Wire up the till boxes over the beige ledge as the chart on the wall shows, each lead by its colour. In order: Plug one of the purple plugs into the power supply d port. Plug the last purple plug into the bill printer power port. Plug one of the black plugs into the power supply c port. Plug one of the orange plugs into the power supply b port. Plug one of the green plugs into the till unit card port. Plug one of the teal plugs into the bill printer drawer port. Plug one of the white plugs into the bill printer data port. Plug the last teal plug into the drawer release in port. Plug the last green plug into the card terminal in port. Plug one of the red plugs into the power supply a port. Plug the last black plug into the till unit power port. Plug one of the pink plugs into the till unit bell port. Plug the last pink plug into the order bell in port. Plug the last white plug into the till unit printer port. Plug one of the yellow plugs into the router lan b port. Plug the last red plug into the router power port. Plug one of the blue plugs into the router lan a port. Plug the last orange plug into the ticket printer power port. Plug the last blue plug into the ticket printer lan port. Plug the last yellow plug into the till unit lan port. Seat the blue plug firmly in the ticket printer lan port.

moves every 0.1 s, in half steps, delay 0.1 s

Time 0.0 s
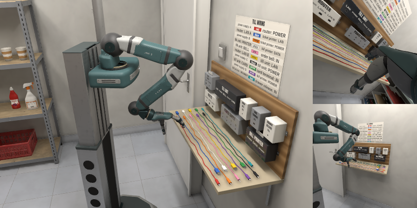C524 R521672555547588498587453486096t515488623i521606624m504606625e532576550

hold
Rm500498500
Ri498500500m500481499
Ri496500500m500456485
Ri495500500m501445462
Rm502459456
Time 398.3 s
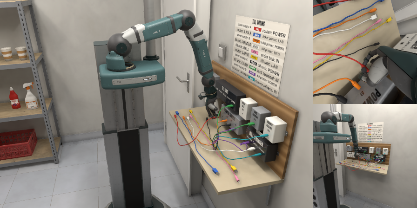C524 R585673582543576450484560578000t517535606i521556608m506545563e537534577

hold
hold
hold
hold
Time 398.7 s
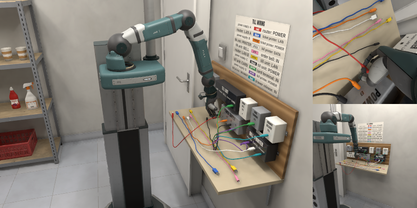C524 R585673582543576450484560578001t518535606i520556608m506545563e537533577

hold
hold
hold
hold
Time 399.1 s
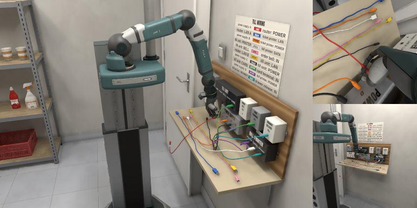C524 R585673582543576450484560578001t518535606i520556608m506545563e537533577

hold
hold
hold
hold
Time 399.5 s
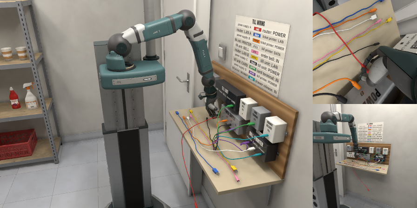C524 R585673582543576450484560578001t518535607i520556608m506545563e537533577

hold
hold
hold
hold
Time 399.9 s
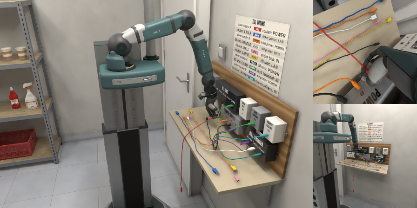C524 R585673582543576450484560578001t518535607i520556608m506545563e537533577

hold
hold
hold
hold
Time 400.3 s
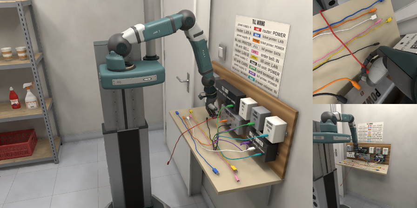C524 R585673582543576450484560578001t518535607i520556608m506545563e537533577

hold
hold
hold
hold
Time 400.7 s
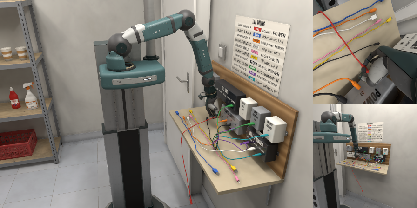C524 R585673582543576450484560578001t518535607i520556608m506545563e537533577

hold
hold
hold
hold
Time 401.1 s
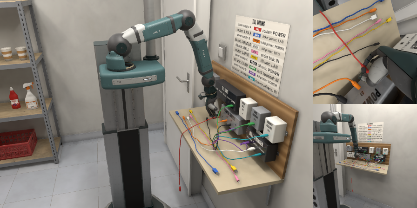C524 R585673582543576450484560578001t518535607i520556608m506545563e537533577

hold
hold
hold
hold
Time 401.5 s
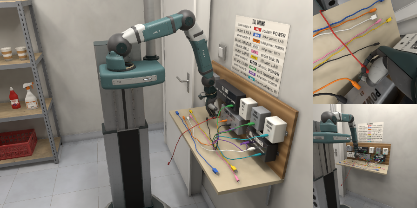C524 R585673582543576450484560578001t518535607i520556608m506545563e537533577

hold
hold
hold
hold
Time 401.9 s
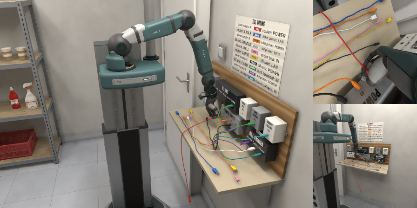C524 R585673582543576450484560578001t518535607i520556608m506545563e537533577

hold
hold
hold
hold
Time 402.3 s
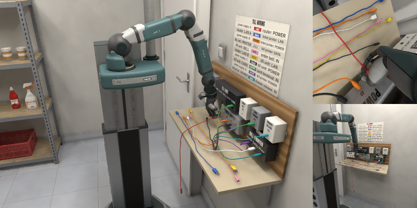C524 R585673582543576450484560578001t518535607i520556608m506545563e537533577

hold
hold
hold
hold
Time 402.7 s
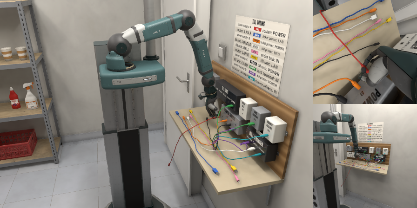C524 R585673582543576450484560578001t518535607i520556608m506545563e537533577

hold
Rt502506497
hold
hold
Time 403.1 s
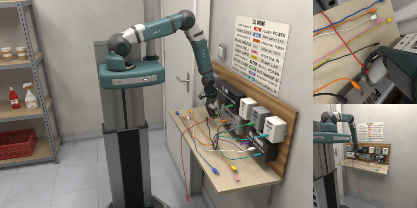C524 R585673582543576450484560578001t519534607i520556608m506545563e537533577

hold
hold
hold
hold
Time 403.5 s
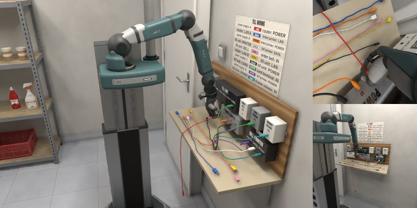C524 R585673582543576450484560578001t519534606i520556608m506545563e537533577

hold
hold
hold
hold
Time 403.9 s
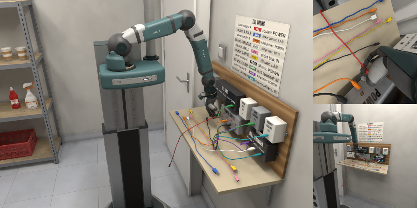C524 R585673582543576450484560578001t519534606i520556608m506545563e537533577

hold
hold
hold
hold
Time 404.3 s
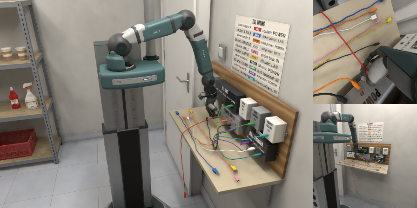C524 R585673582543576450484560578001t519534606i520556608m506545563e537533577

hold
hold
hold
hold
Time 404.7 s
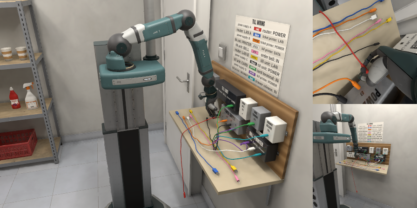C524 R585673582543576450484560578001t519534606i520556608m506545563e537533577

hold
hold
hold
R507500501498492501500
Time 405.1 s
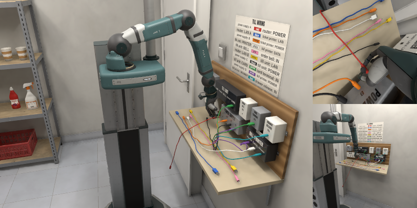C524 R585673582543576450484560578001t519534606i520556608m506545563e537533577

R514502502495486504500
R514502502495488504500
R514500502498494501500
R509500500
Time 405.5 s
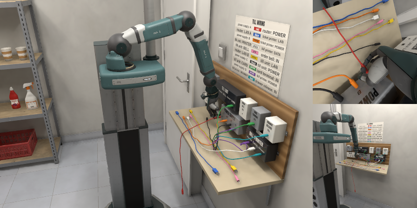C524 R588673583545575452477562575001t519534606i520556608m506545563e538535577

R507500501
hold
R503498503
R503498503t500508497i501491494
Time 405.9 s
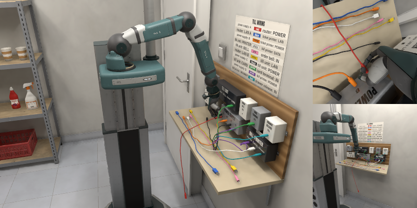C524 R589673583545575452477562575001t520534606i520556608m506545563e538536577

R505496502499498498500t500510496i501489493
Rt500511495i501488492
Rt500513494i501487491
Rt501514493i502485490
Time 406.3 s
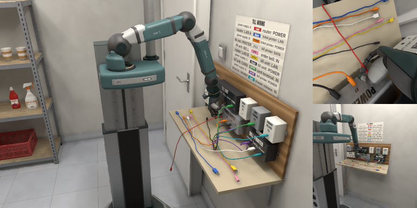C524 R589672583546575452476562575001t520534607i520556608m506545563e538535577

Rt501515492i503485489
hold
hold
hold
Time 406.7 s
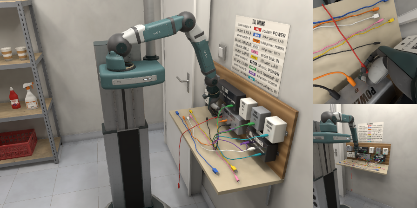C524 R589673583546575452476562575001t519534607i519556608m506545563e538536577

R507498501t501520489i504481486
R510498502t501521488i505480485
R512498501i505480484
R512498503
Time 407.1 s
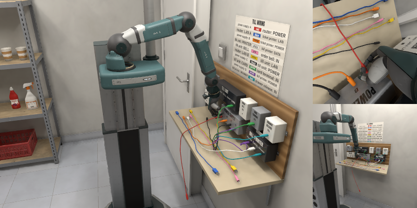C524 R590673583546575452476562575001t520535607i519556608m506545563e538536577

R514498502
R517496503
R519496503
R519496504
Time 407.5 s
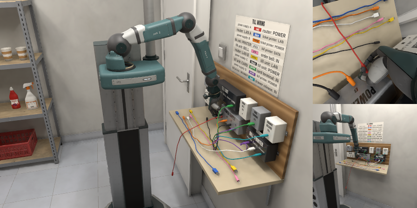C524 R590673583546575452476562574000t520535607i519556608m506545563e538537577

R517496503
R519496504
R522496505
R524496505501502497500t500521486i504480486
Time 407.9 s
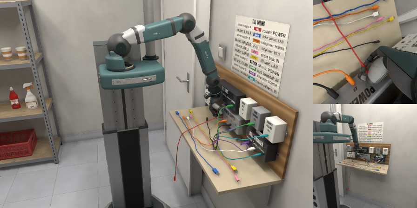C524 R591673584546575452476562574000t520535607i519556608m506545563e538537577

R527496506
hold
hold
hold
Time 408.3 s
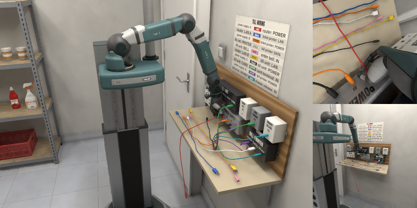C524 R592673584545575452476562575000t522536606i519556608m506545563e538538577

hold
R515496504
R509496500
R502498499500500500500
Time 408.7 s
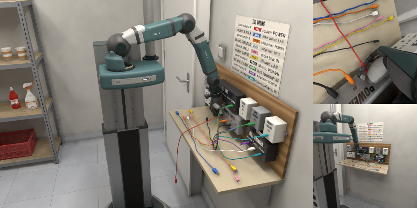C524 R592673584546575452476562575000t522536606i519556608m506545563e538537577

R497498499
R496498500
hold
hold
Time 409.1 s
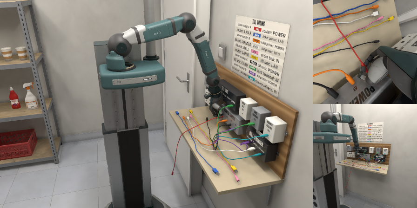C524 R591673583546575452476562575000t521536606i519556609m506545563e538537577

hold
hold
hold
hold
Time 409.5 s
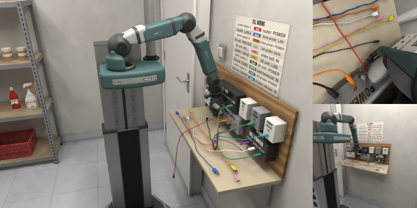C524 R591673583546575452476562575000t521536606i519556609m506545563e538537577

hold
hold
hold
hold
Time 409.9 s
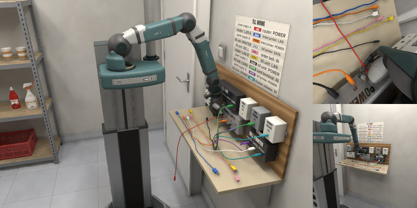C524 R591673583545575452476562575000t521536606i519556609m506545563e538537577

hold
hold
hold
hold
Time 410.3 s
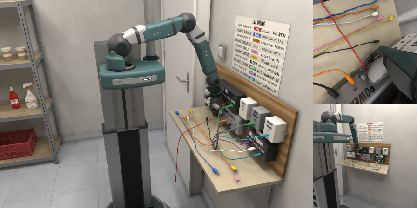C524 R591673583545575452476562575000t521536606i519556609m506545563e538537577

hold
hold
hold
hold
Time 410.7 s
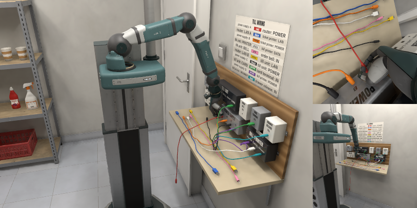C524 R591673583545575452476562575000t521536606i519556609m506545563e538537577

hold
hold
hold
hold
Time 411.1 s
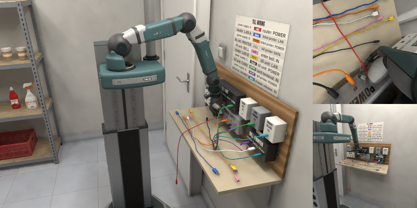C524 R591673583545575452476562575000t521536606i519556609m506545563e538537577

hold
hold
hold
hold
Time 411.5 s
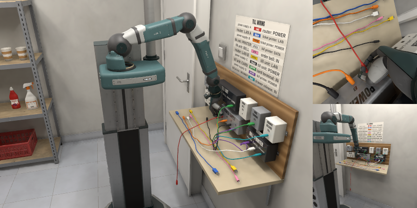C524 R591673583545575452476562575000t521536606i519556609m506545563e538537577

hold
Rt501520486
hold
hold
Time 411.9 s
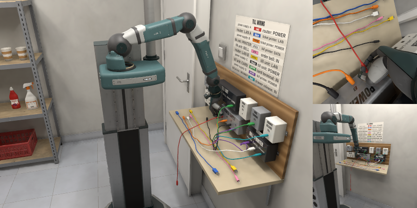C524 R591673583545575452476562575000t521536606i519556609m506545563e538537577

hold
hold
hold
hold
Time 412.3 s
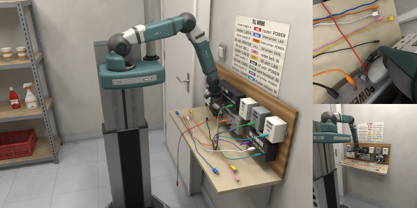C524 R591673583545575452476562575000t521536606i519556609m506545563e538537577

hold
hold
hold
hold
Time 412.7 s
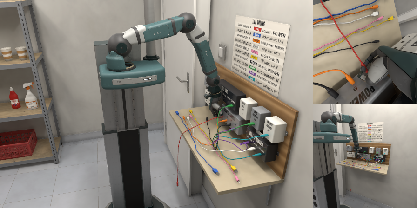C524 R591673583545575452476562575000t521536606i519556609m506545563e538537577

hold
hold
hold
hold
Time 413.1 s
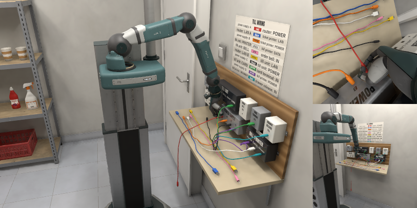C524 R591673583545575452476562575000t521536606i519556609m506545563e538537577

hold
Rt501517490i503484489
Rt500507496i501493496
Rt500499500i500501500
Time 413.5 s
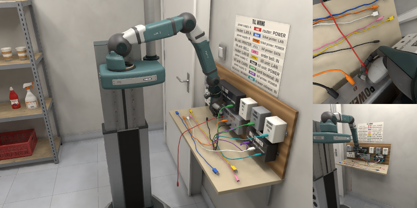C524 R591673583545575452476562575000t521536606i519556609m506545563e538537577

Rt500497500i500503500
Rt500495502i500505500
Rt498492500i499508499m500499505
Rt497494501m500498507
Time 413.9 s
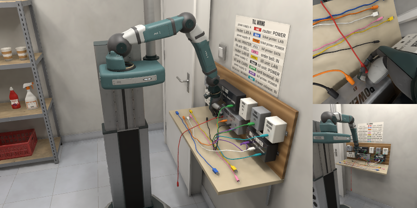C524 R591673584546575452476562575004t521533607i519559609m506545563e538536577

Rt497499499i499503499m500498508
Rm500500506
Rm500501504
R497498499m500501503
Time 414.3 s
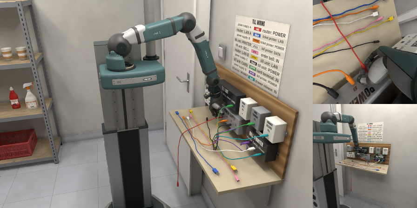C524 R591673584546575452476562575010t518529607i517565608m506543571e538536577

R485490505500502500500
R473480512502504499500
R472482515505514498500
R478490514509528496500
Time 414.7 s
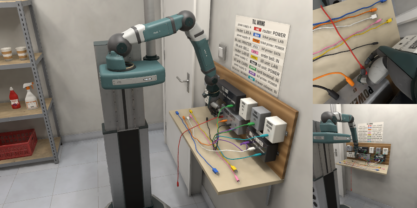C524 R588671585545575452477562575010t518529606i517565608m506544574e537533578

R483500512513534494500
R490502511513534494500
R491504510514534496500
R493504510514534496500
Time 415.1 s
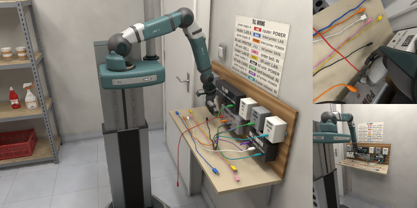C524 R584670587536578449498555583010t518529606i517565608m506544574e536531579

R492506508514532496500
R492506508514532496500
R492506508514534496500
R495506509515534495500
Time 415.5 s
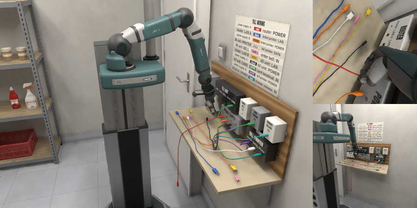C524 R582671589524583450523545586010t518529606i517565608m506544574e536532580

R495506509516532497500
R492506508516532497500
R492506508516532497500
R494506507516532497500
